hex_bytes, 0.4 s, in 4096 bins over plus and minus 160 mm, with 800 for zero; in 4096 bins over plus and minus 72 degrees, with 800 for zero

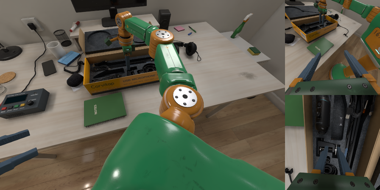R -85 417 464, -5 100 -3, -24 1 97, 29. L -287 280 36, 59 54 59, 80 -29 -53, 80. Camera 517, 0 85 53, 100 0 0

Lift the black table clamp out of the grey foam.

7308428EE7F97BB7F3A42800800800800800800000
